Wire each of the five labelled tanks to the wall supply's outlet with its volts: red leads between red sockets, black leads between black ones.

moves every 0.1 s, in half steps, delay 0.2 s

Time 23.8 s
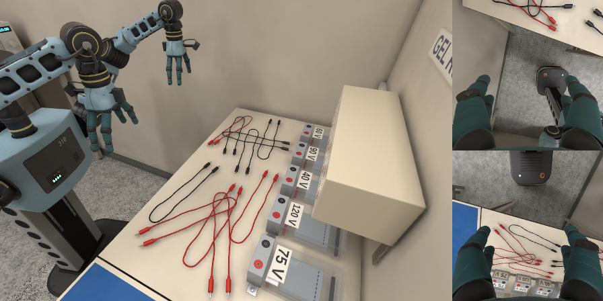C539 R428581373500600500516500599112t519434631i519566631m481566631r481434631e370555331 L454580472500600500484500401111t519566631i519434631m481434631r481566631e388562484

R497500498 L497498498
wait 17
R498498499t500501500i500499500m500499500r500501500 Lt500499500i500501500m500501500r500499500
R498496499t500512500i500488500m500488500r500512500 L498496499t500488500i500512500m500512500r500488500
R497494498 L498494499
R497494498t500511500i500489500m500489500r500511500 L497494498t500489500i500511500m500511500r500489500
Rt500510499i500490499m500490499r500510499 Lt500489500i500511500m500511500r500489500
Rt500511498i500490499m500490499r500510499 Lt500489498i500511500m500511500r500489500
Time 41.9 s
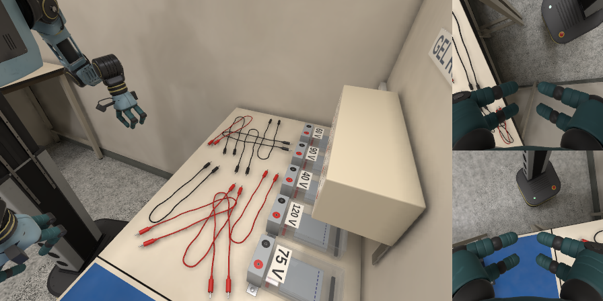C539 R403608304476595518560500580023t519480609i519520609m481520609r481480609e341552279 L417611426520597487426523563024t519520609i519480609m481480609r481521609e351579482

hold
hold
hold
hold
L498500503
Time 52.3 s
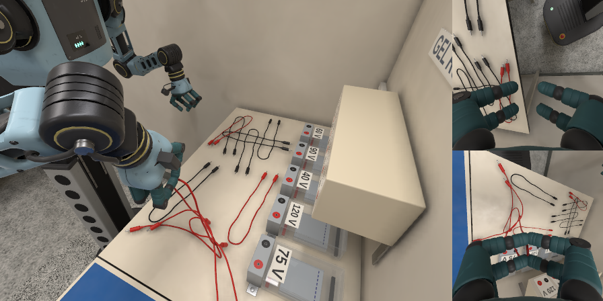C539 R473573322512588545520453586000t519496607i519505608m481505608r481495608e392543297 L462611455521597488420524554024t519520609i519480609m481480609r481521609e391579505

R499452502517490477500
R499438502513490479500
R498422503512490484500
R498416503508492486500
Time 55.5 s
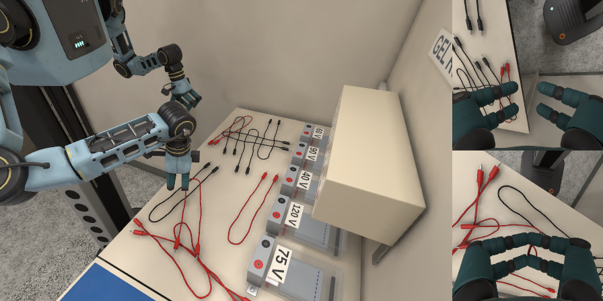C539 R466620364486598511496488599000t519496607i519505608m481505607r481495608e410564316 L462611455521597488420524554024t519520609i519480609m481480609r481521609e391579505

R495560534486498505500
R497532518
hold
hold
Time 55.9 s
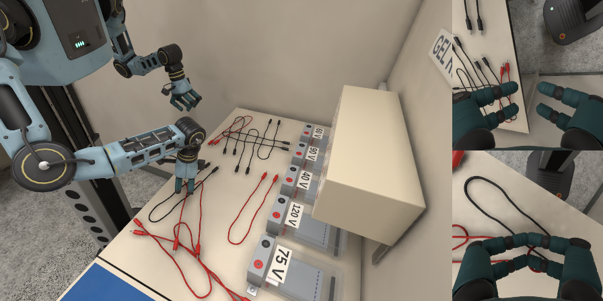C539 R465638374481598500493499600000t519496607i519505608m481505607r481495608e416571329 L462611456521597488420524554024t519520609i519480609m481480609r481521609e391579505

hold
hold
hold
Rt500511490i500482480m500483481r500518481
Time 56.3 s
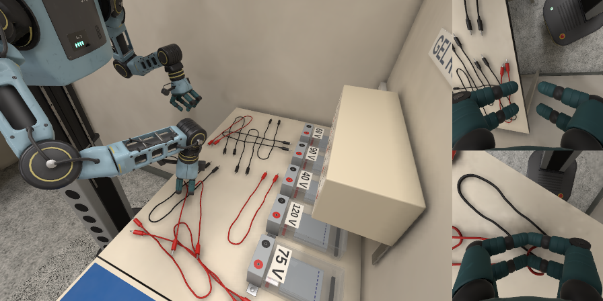C539 R465639375480598499493500600000t519496607i519505608m481505607r481495608e416572330 L462611455521597488420524554024t519520609i519480609m481480609r481521609e391579505

Rt500499497i500495492m500496493r500505493
Rt500487501i500511500m500511500r500490500
R497500500t500485502i500515501m500515501r500485501
Rm500515503r500483503
Rm500509502r500485502
Rr500490501
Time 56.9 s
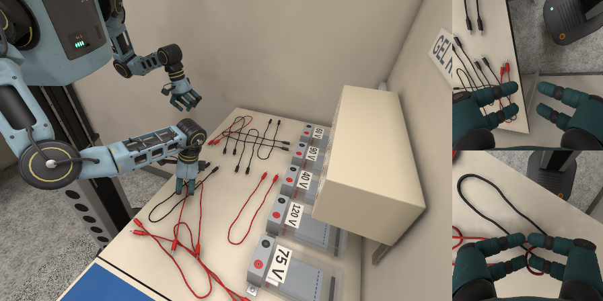C539 R465639375480598499493500600008t519486607i519511607m481512607r481489607e416572330 L462611455521597488420524554024t519520609i519480609m481480609r481521609e391579505

hold
hold
R498498499r500499501
R493480492r500503500
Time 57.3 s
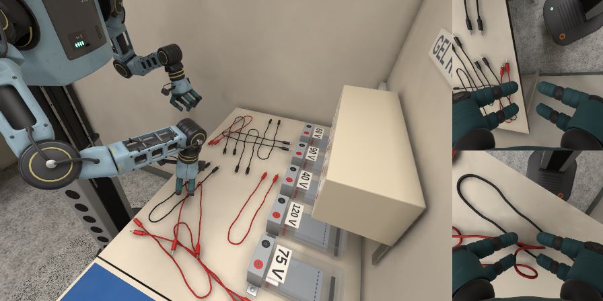C539 R465639375480598499493500600023t519480609i519520609m481520609r481475609e416572330 L462611455521597488420524554024t519520609i519480609m481480609r481521609e391579505

R485454479506504499500r500504500
R468436452516514495500
R450434423527528490500r500503500
R437444404532544484500
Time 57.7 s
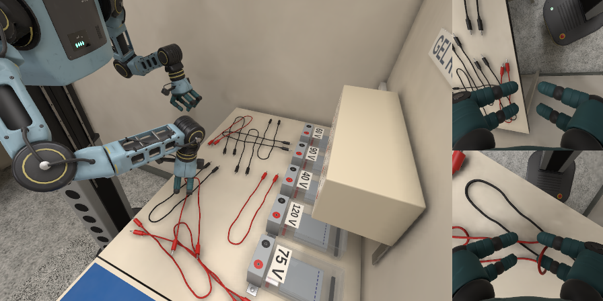C539 R464635373481598500494498600023t519480609i519520609m481520609r481478609e415571328 L462611456521597488420524554024t519520609i519480609m481480609r481521609e391579505

R430456396528558479500e358416386
R433468396517568477500
R436476398503574480500
R437482399486572482500
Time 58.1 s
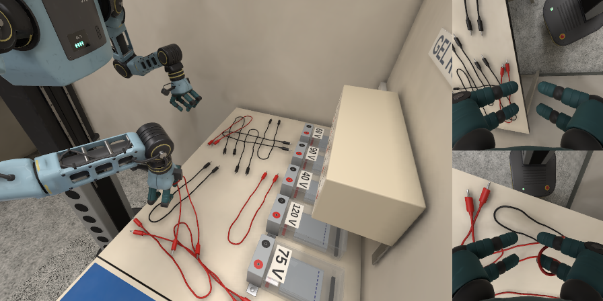C539 R456627360491598519515483597023t519480609i519520609m481521609r481480609e397562309 L462611455521597488420524554024t519520609i519480609m481480609r481521609e391579505

R437486399473566485500
R443490409470552490500
R451494424474538495500e594320470
R465496450483522500500 Le500498500
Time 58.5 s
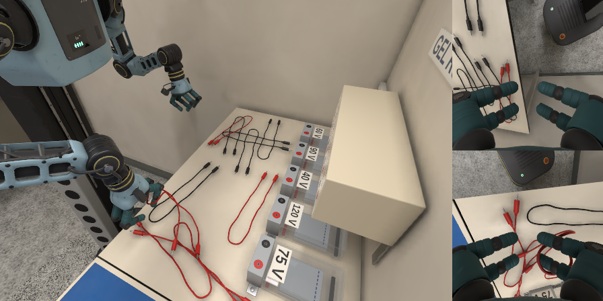C539 R446623341511598514552483583023t519480609i519520609m481521609r481480609e382538295 L462611455521597488420524554024t519520609i519480609m481480609r481521609e391579505

Re553432502
R489498487
R494498495497502500500
hold
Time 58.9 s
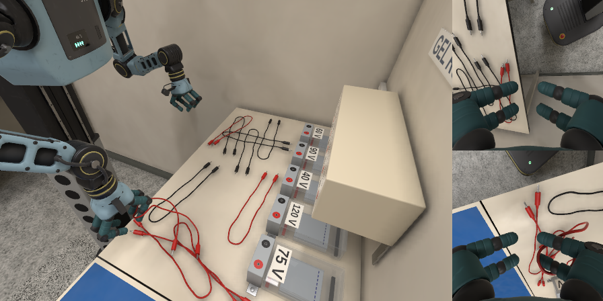C539 R440623330514599500566491575023t519480609i519520609m481521609r481480609e395513292 L462612455521597488419524554024t519520609i519480609m481480609r481521609e391579505

Rm500499500
hold
Rt500502500i500498500m500498500r500502500
Rt500505500i500495500m500495500r500505500
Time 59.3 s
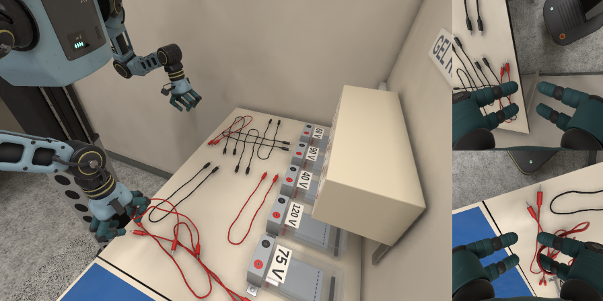C539 R439623330514599499566491575023t519480609i519520609m481520609r481480609e395513292 L462611455521597488420524554024t519520609i519480609m481480609r481521609e391579505

R498496503
Rt500505500i500495500m500495500r500505500
Rt500505500i500495500m500495500r500505500
Rt500505500i500495500m500495500r500505500
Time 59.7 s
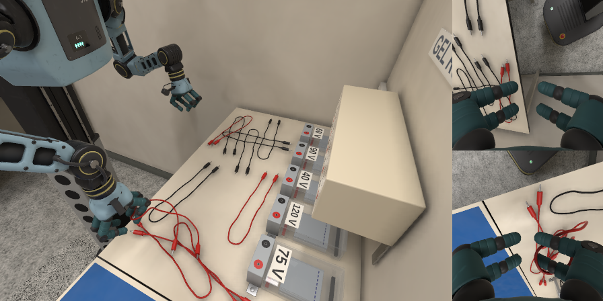C539 R439622330514599499566492575015t519485609i519516609m481517609r481484609e395513292 L462611455521597488420524554024t519520609i519480609m481480609r481521609e391579505

Rt500505500i500495500m500495500r500505500
Rt500505500i500495500m500495500r500505500
Rt500505500i500495500m500495500r500505500
Rt500505500i500495500m500495500r500505500
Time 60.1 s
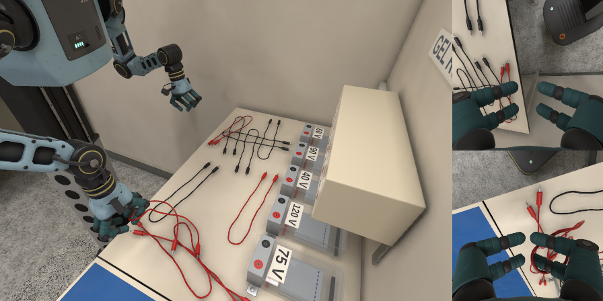C539 R439622330514599499566492575003t519490609i519510609m481511609r481489609e395512292 L462611455521597488420524554024t519520609i519480609m481480609r481521609e391579505

Rt500505500i500495500m500495500r500505500e491506498
Rt500505500i500495500m500495500r500505500e476516499
Rt500505500i500495500m500494500r500505500e467524498 Le497496500
Rt500505499i500494499m500494499r500506500e467526498 Le498500499
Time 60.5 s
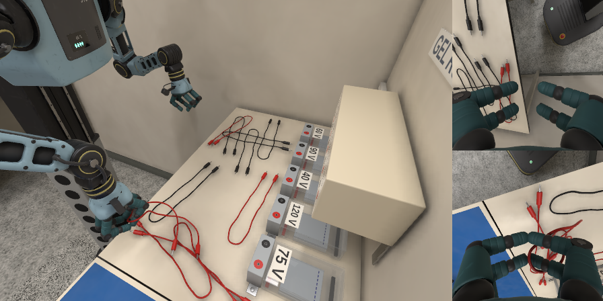C539 R439622330514599499566492575000t519495610i519507610m481507610r481494609e395513292 L462611455521597488420524554024t519520609i519480609m481480609r481521609e391579505

Rt500504497i500495496m500495496r500504497e476520499 Le498504499
Rt500510491i500486487m500486487r500513488
R499498502500500500500t500515484i500478476m500478476r500521477e486512499 Le501502498
Rt500519479i500474468m500475468r500525469e484510501
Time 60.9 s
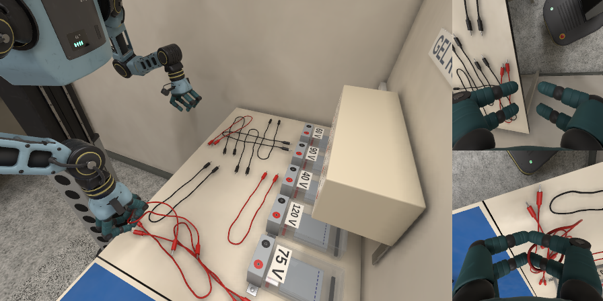C539 R439622330514599499566491575000t519496611i519507612m481506612r481495612e390516292 L462611455521597488420524554024t519520609i519480609m481480609r481521609e391579505

R500498503r500524470
Rt500517482i500475470
Rr500523471
Re494506501 Le501500498
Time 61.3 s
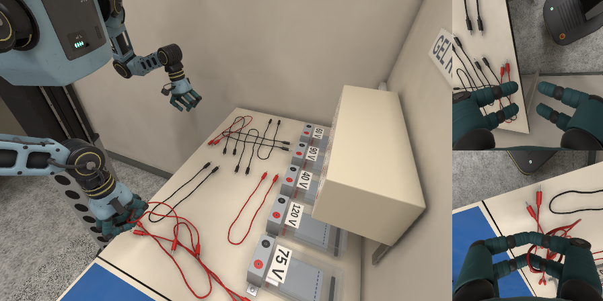C539 R439622330515599499566491575000t519497609i519506610m481505610r481496609e388518292 L462611455521597488420524554024t519520609i519480609m481480609r481521609e391579505

hold
hold
hold
Re493506500 Le498500499
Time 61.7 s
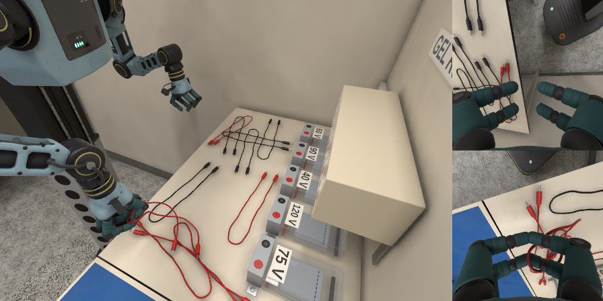C539 R439622330514599499566491575000t519497609i519506610m481505610r481496609e387519292 L462611455521597488420524554024t519520609i519480609m481480609r481521609e391579505

hold
hold
Re496504499
Re497502500
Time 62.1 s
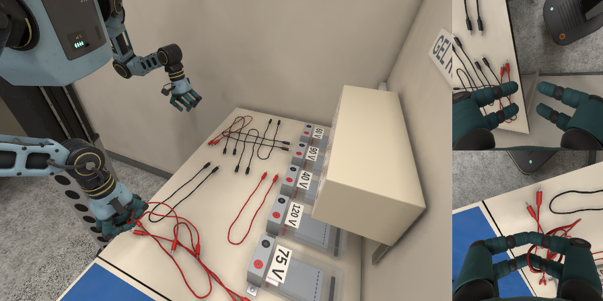C539 R439622330515599499566491574000t519497609i519506610m481505610r481496609e386519292 L462611455521597488420524554024t519520609i519480609m481480609r481521609e390579505

Re497502500
Re492508501 Le502494504
hold
hold
